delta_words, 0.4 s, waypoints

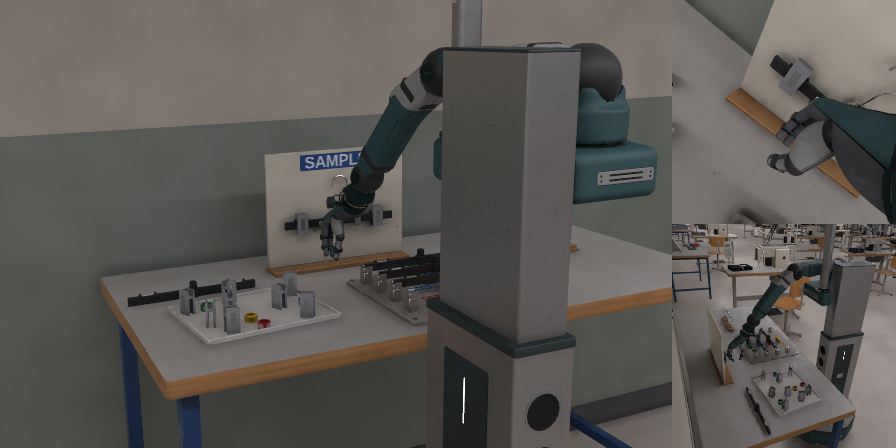R -17 532 1945, -10 99 -5, -43 0 90, 26, tips 15 26 124, 21 67 125, 4 67 126. Base. Camera 593, 0 23 97, 100 1 0

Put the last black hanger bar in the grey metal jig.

R right 0 tipaway 0 close 1t501500499m500501500 B378500500
